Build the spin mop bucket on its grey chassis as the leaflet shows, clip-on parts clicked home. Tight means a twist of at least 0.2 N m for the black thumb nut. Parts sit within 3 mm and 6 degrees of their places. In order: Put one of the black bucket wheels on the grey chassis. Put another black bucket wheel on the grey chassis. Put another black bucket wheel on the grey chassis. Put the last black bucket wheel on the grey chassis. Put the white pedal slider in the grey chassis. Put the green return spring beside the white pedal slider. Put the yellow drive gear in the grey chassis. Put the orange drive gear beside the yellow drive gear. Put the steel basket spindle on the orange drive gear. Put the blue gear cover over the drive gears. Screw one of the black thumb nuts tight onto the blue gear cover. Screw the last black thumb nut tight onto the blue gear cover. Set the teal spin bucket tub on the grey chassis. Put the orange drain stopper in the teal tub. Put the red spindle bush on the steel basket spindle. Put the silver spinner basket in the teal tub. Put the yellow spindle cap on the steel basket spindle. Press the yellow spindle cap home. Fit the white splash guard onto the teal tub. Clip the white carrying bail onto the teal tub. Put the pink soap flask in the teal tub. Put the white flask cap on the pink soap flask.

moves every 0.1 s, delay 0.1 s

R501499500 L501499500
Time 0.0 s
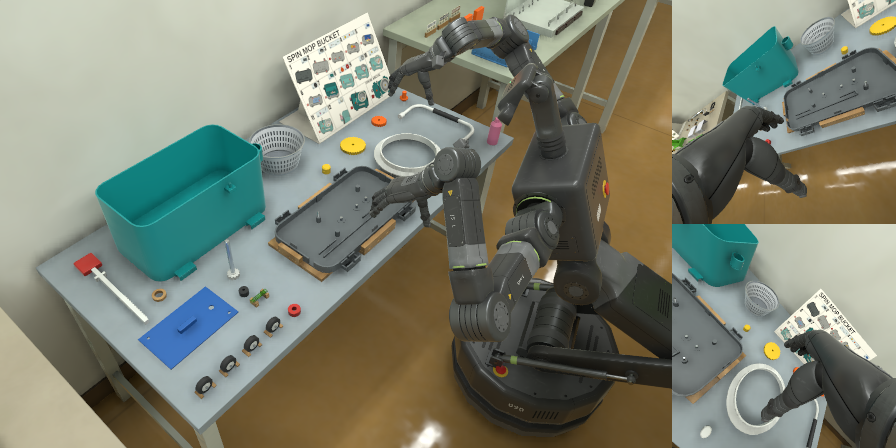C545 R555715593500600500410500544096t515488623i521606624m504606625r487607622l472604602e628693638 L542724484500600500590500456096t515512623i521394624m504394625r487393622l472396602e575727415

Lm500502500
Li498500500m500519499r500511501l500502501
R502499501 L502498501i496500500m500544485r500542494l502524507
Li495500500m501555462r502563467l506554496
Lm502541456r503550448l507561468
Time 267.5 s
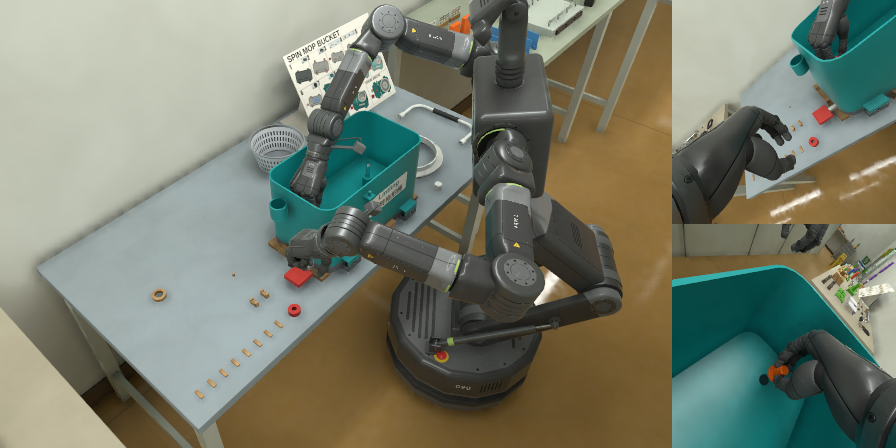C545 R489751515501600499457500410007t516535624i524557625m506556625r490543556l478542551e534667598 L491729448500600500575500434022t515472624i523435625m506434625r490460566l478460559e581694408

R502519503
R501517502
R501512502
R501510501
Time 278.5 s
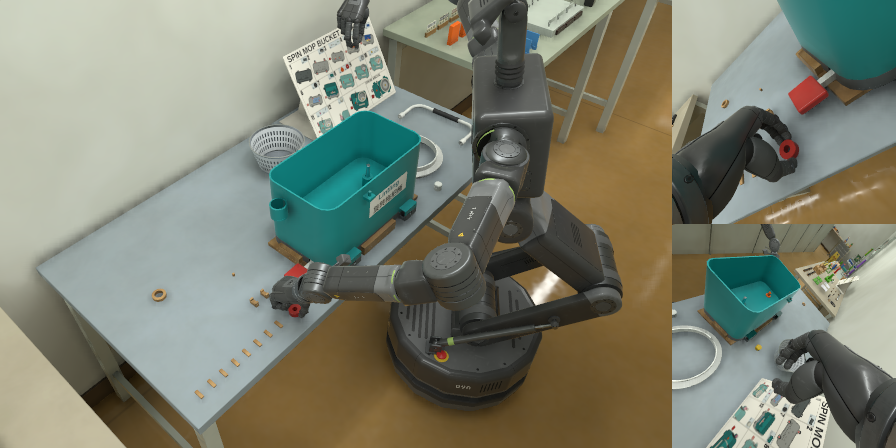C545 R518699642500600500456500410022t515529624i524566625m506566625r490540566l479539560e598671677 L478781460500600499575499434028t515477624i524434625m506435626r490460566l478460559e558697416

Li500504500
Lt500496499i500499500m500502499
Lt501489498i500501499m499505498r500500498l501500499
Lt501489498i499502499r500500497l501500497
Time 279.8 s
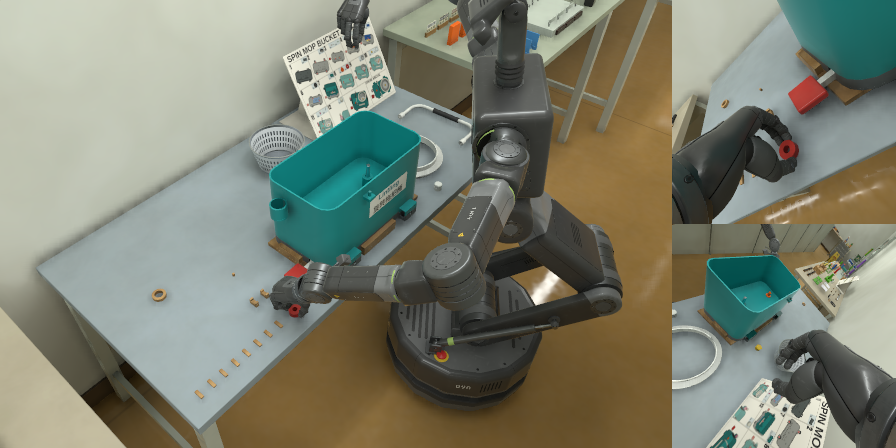C545 R518699642500600500456500410022t515529624i524566625m506566625r490540566l479539560e598671677 L478781460500600499575499434025t515476624i523436625m506435625r491460559l479460553e558697416

L501487500500501500500
L501473500500502500500t500486497r499499499l500499499
L501458500500504500500
L501448500500507500500
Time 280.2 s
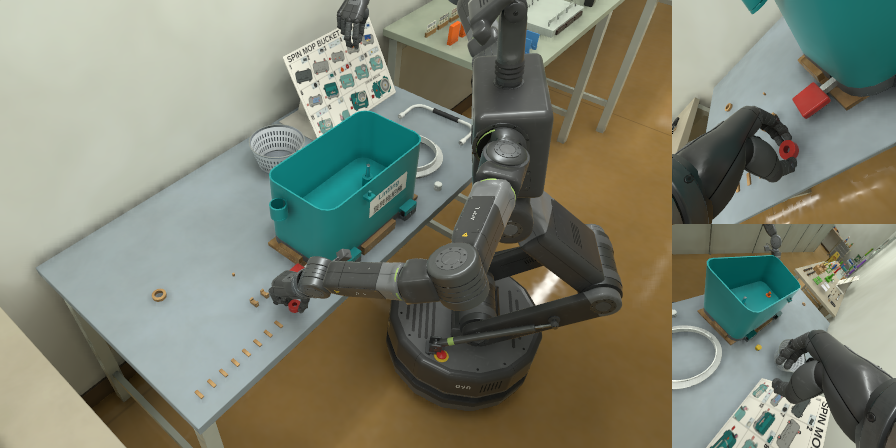C545 R518699642500600500456500410022t515529624i524566625m506566625r490540566l479539560e598671677 L478774460500600499574499433025t515476624i523436625m506435625r490459557l478459551e559696415

L501442501500509500500t501485497r500499499
L500441500500509500500t501483496i499507498m500509497
L501443501500509499500t501481495i499508498r500498499e501488499
L502443502500510499500t501480495i499509498m500510497
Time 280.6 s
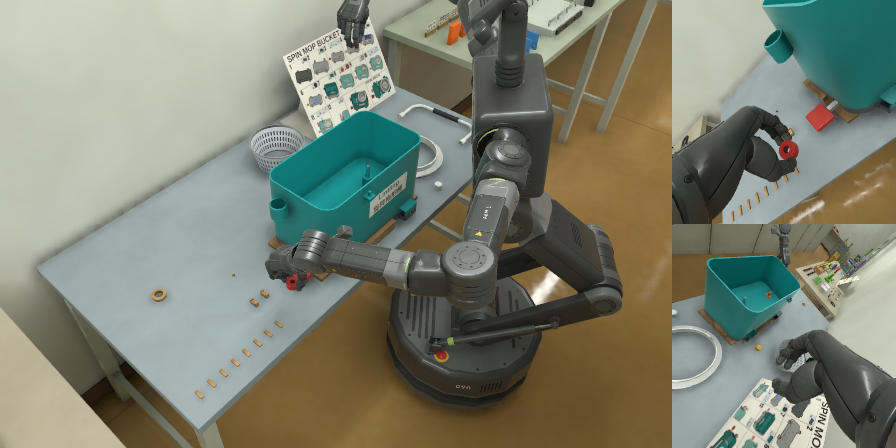C545 R518699642500600500456500410022t515529624i524566625m506566625r490540566l479539560e598671677 L478752460500600499566499425025t514475624i523436625m506435625r490458556l478458551e563693413

L504444507500511500500m500510496
L507447514500511500500t502481495
L512452524500511500500
L517459533500511499500
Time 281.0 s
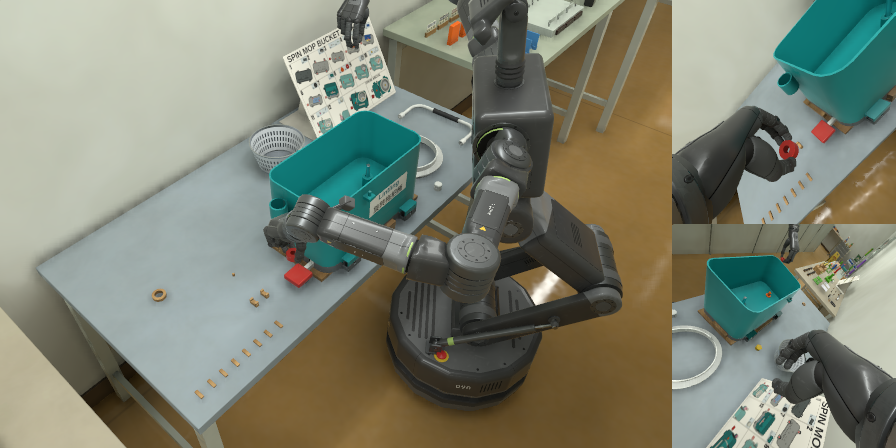C545 R518699642500600500456500410022t515529624i524566625m506566625r490540566l479539560e598671677 L480730464500600499554499416024t514475624i523436625m506435625r490457556l478458551e562688414

R501499501 L522469541500511499500
L524477546500511500500
L525485548500511500500e489490508
L526490550500511500500e487489509
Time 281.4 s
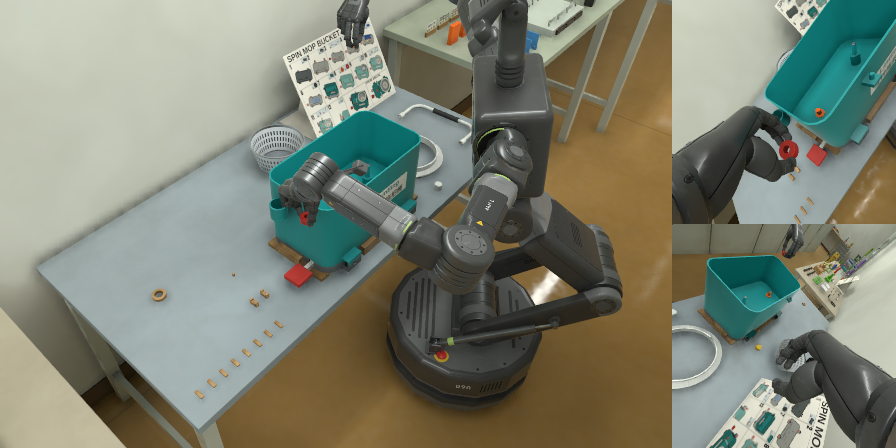C545 R518699642500600500456500410022t515529624i524566625m506566625r490540566l479539560e598671677 L488718481500600499540499408024t514475624i523436625m506435625r490457556l478458551e559685416

L526495550500511499500e485489510
L526499551500512499500e482490512
L526498551501512500500
L526499550501511500500
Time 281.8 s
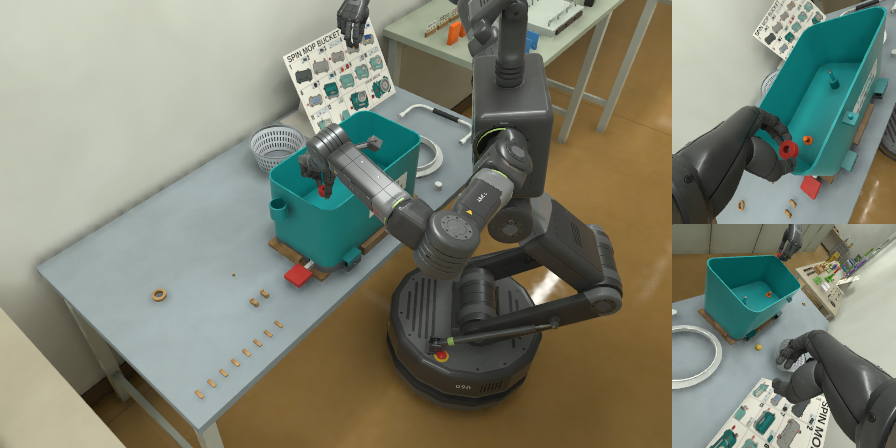C545 R518699642500600500456500410022t515529624i524566625m506566625r490540566l479539560e598671677 L498717501500600498524498403024t514475624i523436625m506435625r490457556l478458551e552681420

L527499550501511500500
L526499550500511500500e475487523
L526499550500511500500e474485527
L526500549500510500500e474486530
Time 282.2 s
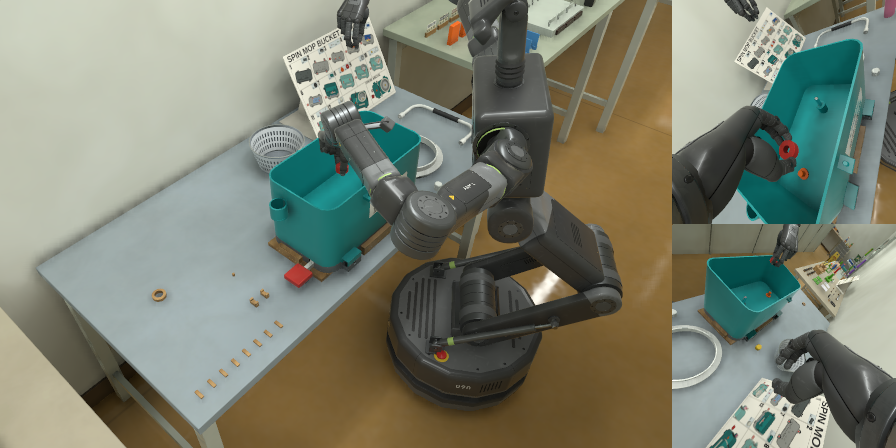C545 R518699642500600500456500410022t515529624i524566625m506566625r490540566l479539560e598671677 L508717522500600498509498400024t514475624i523436625m506435625r490457556l478458551e542676428

L526503549501510500500e474487534
L526506549501510500500
L525511548501510500500
L524518545501509499500
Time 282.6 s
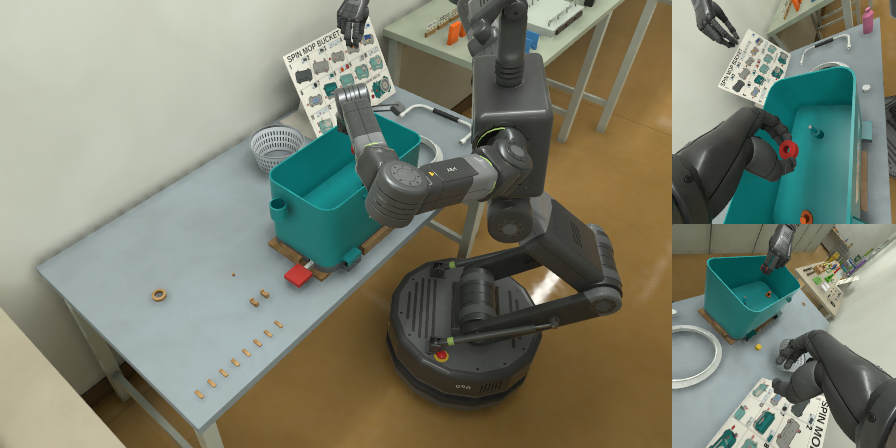C545 R518699642500600500456500410022t515529624i524566625m506566625r490540566l479539560e598671677 L518719543500600498494498400024t514475624i523436625m506435625r490457556l478458551e531670441

L520526537501508500500e479502536
L515532526501507500500e484508528
L509532514500506500500e488512518
L504527505e492513511
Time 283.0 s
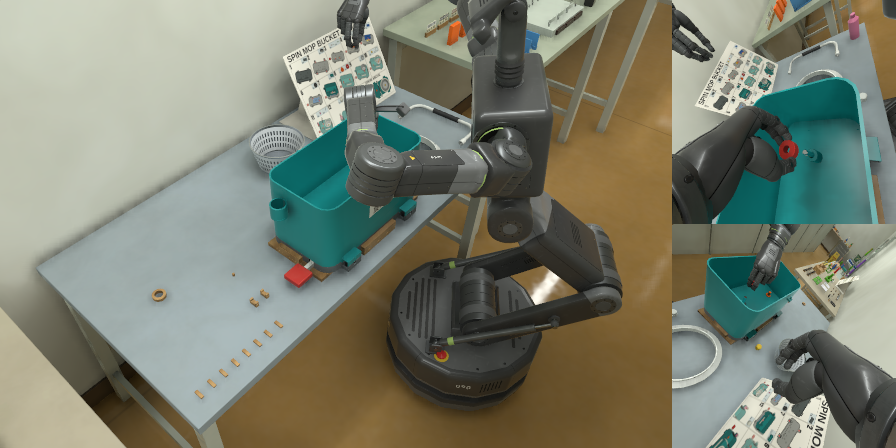C545 R518699642500600500456500410022t515529624i524566625m506566625r490540566l479539560e598671677 L526730557500600498483498401024t514475624i523436625m506435625r490457556l478458551e522671456

L501515500501501500500e497507504
hold
L501499499
L501499499
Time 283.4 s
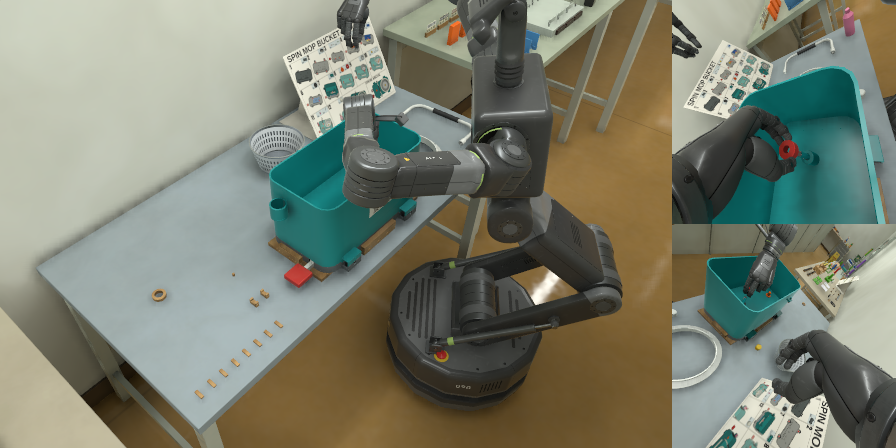C545 R518699642500600500456500410022t515529624i524566625m506566625r490540566l479539560e598671677 L526736558500600498481499402024t514475624i523436625m506435625r490457556l478458551e520675459

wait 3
L500499498
Lt503481495i499509497
L500499498
hold
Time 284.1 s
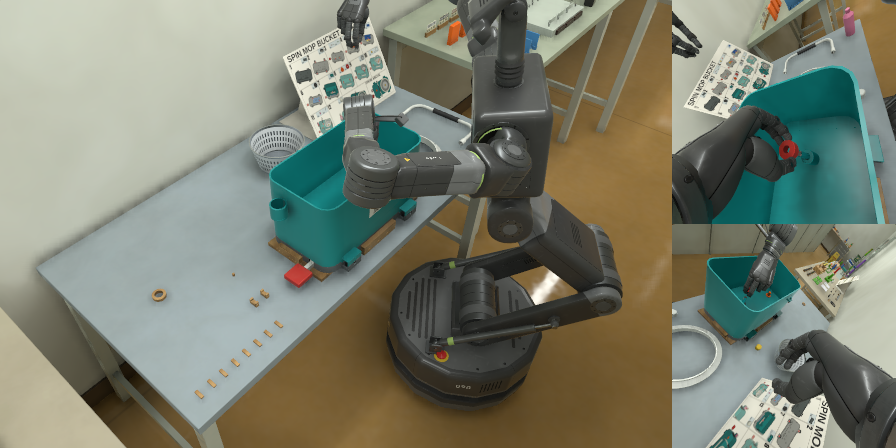C545 R518699642500600500456500410022t515529624i524566625m506566625r490540566l479539560e598671677 L526736558500600499481499402024t514475624i524436625m506435625r490457556l478458551e520675458

hold
L501499499
L501505499
L501515498
L502519498
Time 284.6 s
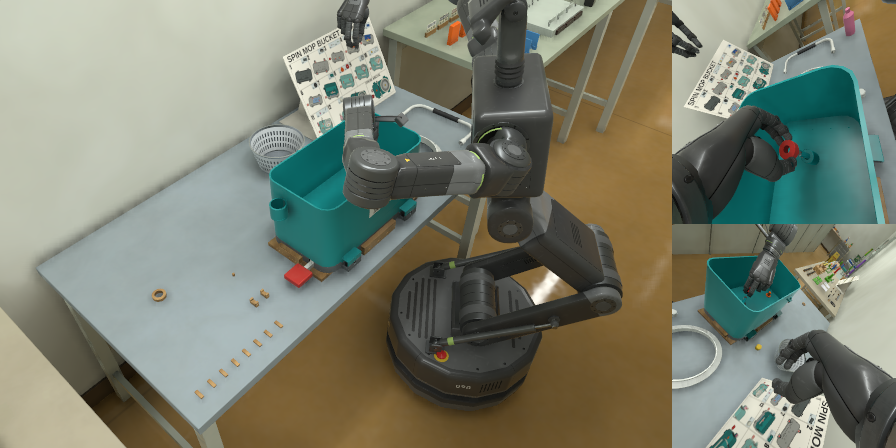C545 R518699642500600500456500410022t515529624i524566625m506566625r490540566l479539560e598671677 L526736558500600499481499402024t515475624i524436625m506435625r490457556l478458551e520675458

L501515499
L501510499
L501507499
L501504499
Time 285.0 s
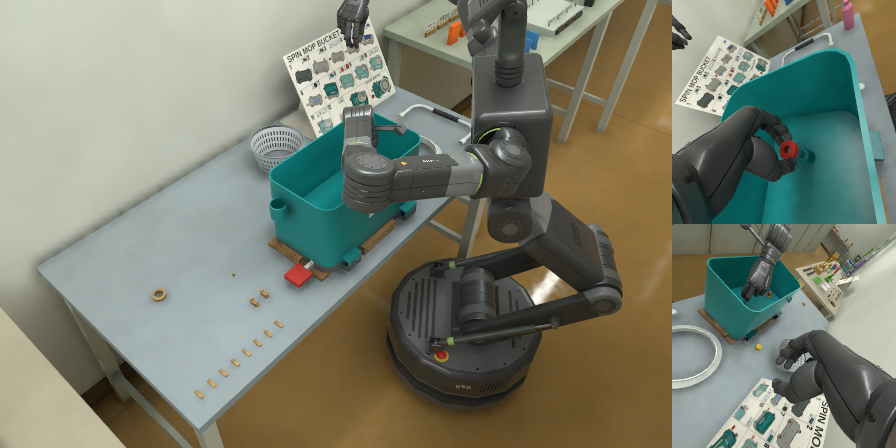C545 R518699642500600500456500410022t515529624i524566625m506566625r490540566l479539560e598671677 L526743558500600499481499402024t515475624i524436625m506435625r490457556l478458551e519679459

hold
L500500499
hold
hold
L501505499
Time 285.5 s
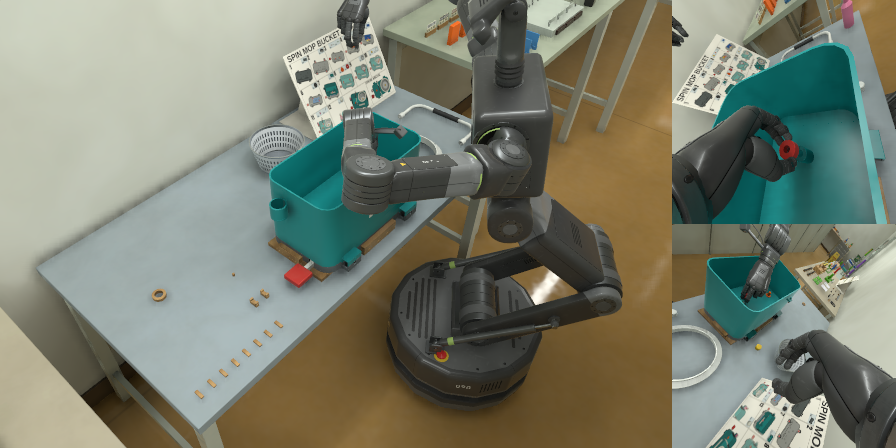C545 R518699642500600500456500410022t515529624i524566625m506566625r490540566l479539560e599671677 L526745558500600499481499402024t515475624i524436625m506435625r490457556l478458551e519679459

L501512499
L501517499
L501516499e498505504
L501512499
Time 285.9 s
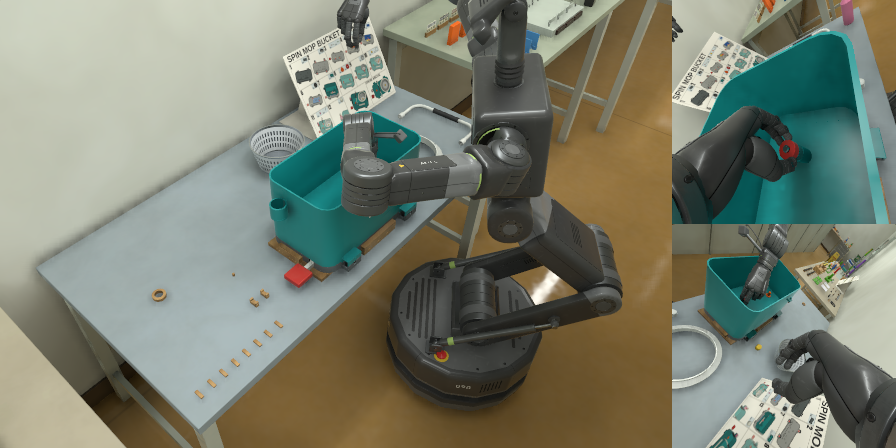C545 R518699642500600500456500410022t515529624i524566625m506566625r490540566l479539560e598671677 L526749558500600499481499402024t515475624i524436625m506435625r490457556l478458551e518682459

L500507499
hold
L501501499
L501499499
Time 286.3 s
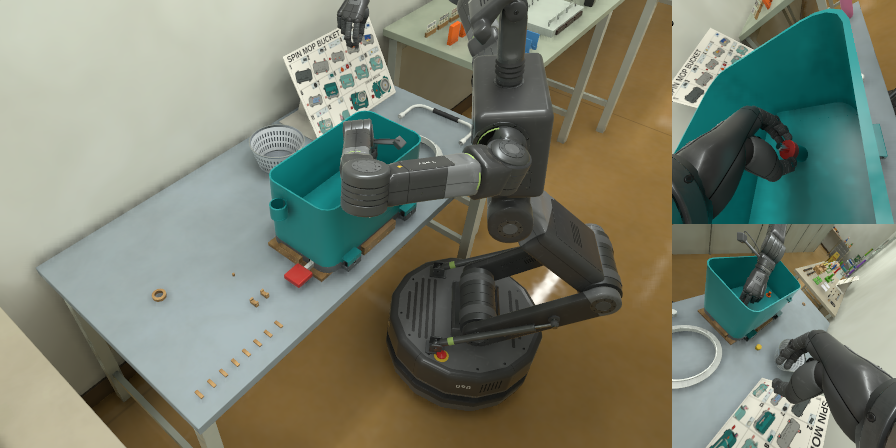C545 R518699642500600500456500410022t515529624i524566625m506566625r490540566l479539560e599671677 L526753558501600499481499402024t515475624i524436625m506435625r490457556l478458551e518683460

hold
hold
Lt501490498i499505499m500505498
Lt500501500i500501500m500501500
Li500499500m500499500
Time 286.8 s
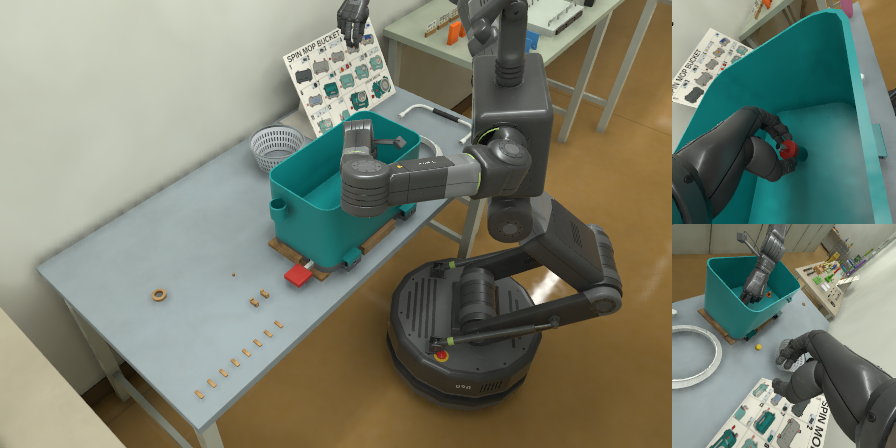C545 R518699642500600500456500410022t515529624i524566625m506566625r490540566l479539560e599671677 L526753558500600499481499402025t515476624i524436625m506435625r490457556l478458551e518683460

Lt500501500i500498500m500498500
Lt500501500i500497500m500497500
Lt500502500i500497500m500497500
Lt500505500i500493500m500493500r500502503l500500502
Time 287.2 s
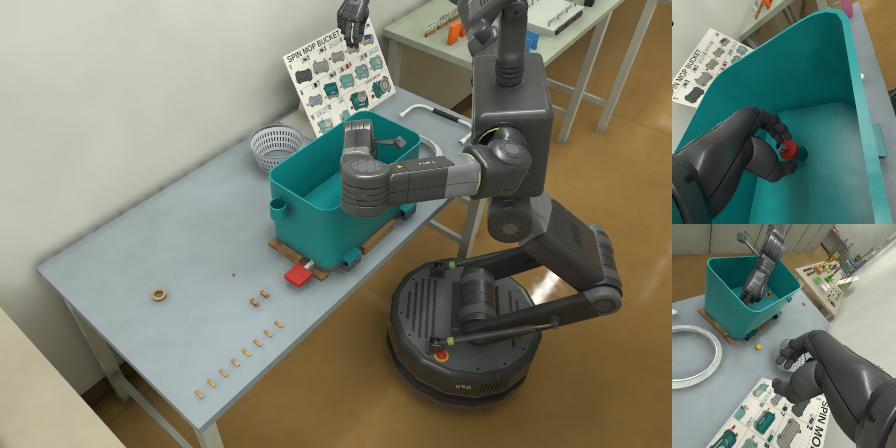C545 R518699642500600500456500410022t515529624i524566625m506566625r490540566l479539560e599671677 L526753558500600499481499402030t515478625i524433625m506432625r490457556l478458551e518683460

Lt500503500r500501503l500501503
Li500495500r500502506l501502506
Lr500501503
Rt500498501i500502501m500499500 Ll500500503
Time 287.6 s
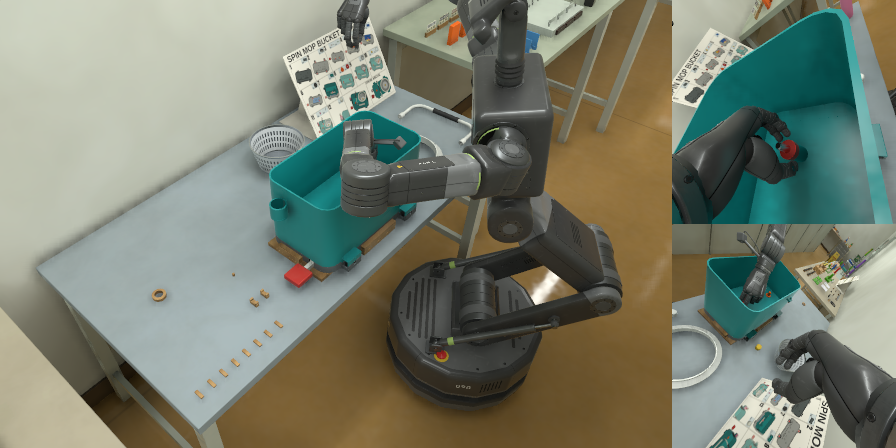C545 R518699642500600500456500410022t515529624i524566625m506566625r490540566l479539560e599671677 L526753558500600499481499402040t515481625i524426625m506426625r490459561l479460556e518683460

Rt499490502i499512502m500492496 Lr500500502l500500502
Rt500476502i497526502m499482478
Rt500467499i493533498m500480462 Lr500500502l501501502
Rt500470497i493527496m500487462 Lr500500502
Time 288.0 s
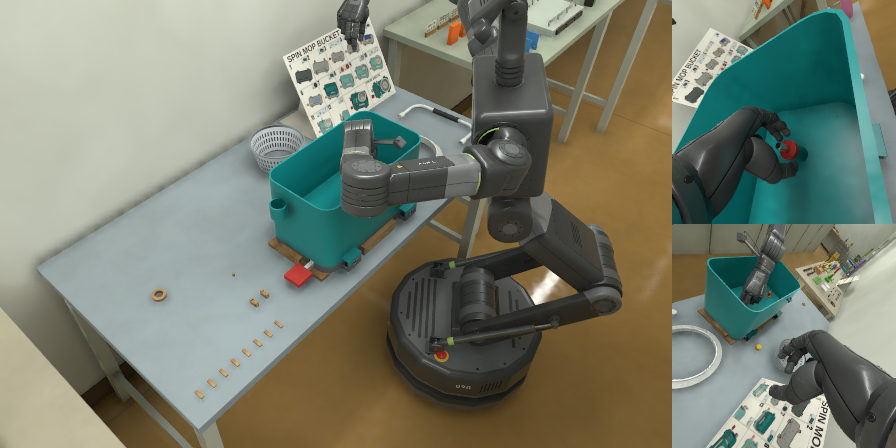C545 R518699642500600500456500410041t515512626i522585628m505551610r490540566l479539560e599671677 L526753558500600499481499402040t515481625i524426625m506426625r490459563l478461558e518683460

Rt500481497m501495476 Lr500500502
hold
Rm500500495 Lr500501501
Rm500501496 Lr500501501
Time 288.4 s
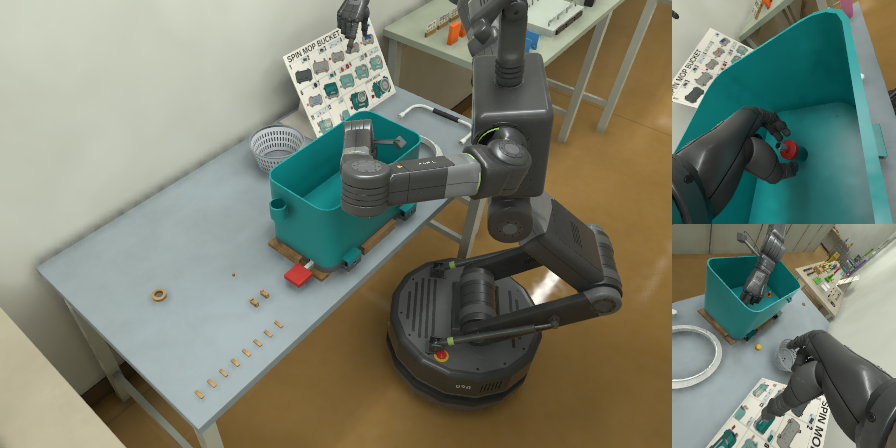C545 R518699642500600500456500410071t515488623i516606624m506542578r490540566l479539560e599671677 L526753558500600499481499402040t515481625i524426625m506426625r490459565l479461559e518683460

L501494499
L501483499
L501470498
L501461497
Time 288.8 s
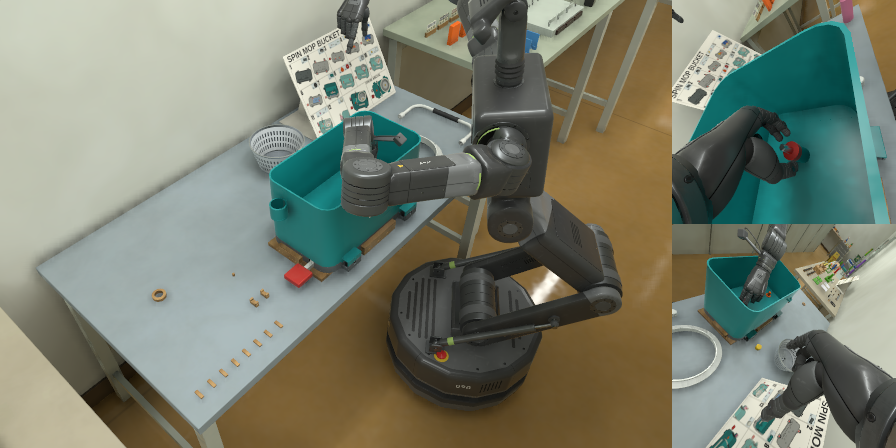C545 R518699642500600500456500410072t515488623i516606624m506543575r490540566l479539560e599671677 L526749558500600499481499402040t515481625i524426625m506426625r490460566l479461559e518682459

L500455491e509480489
L499453480500499500500e514481480
L498457467e520486468
L498465456500498500500
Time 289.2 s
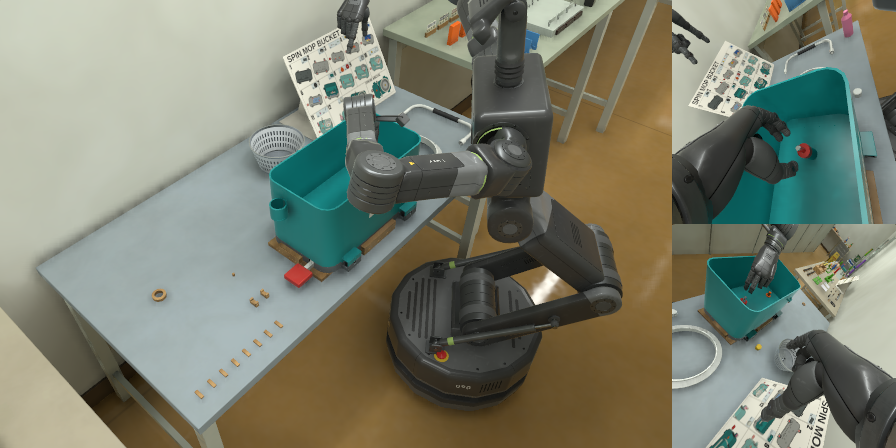C545 R518699642500600500456500410072t515488623i516606624m506543575r490540566l479539560e598671677 L525731552500600499482499402040t515481625i524426625m506426625r490460566l479461559e522674454

L498472449
L498480446500498500500
L497485444e536511457
L496488443500498499500e539513459
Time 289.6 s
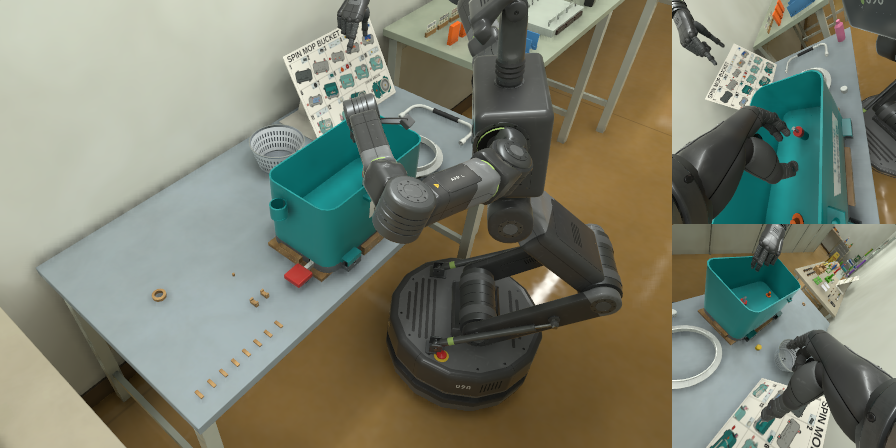C545 R518699642500600500456500410072t515488623i516606624m506543575r490540566l479539560e599671677 L525720532500600499485499401040t515481625i524426625m506426625r490460566l479461559e534675436

L496490442e541514462
L497491442500498500500
L497492442499498500500
L497495442499498500500
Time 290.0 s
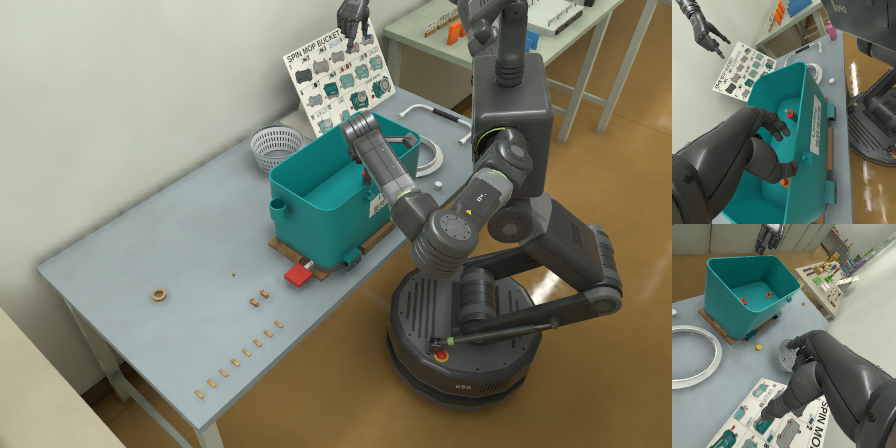C545 R518699642500600500456500410072t515488623i516606624m506543575r490540566l479539560e598671677 L523716509500600500487500401040t515481625i524426625m506426625r490460566l479461559e551681420

L496498441
L496503442499498499500
L496512447
L497522455500498500500
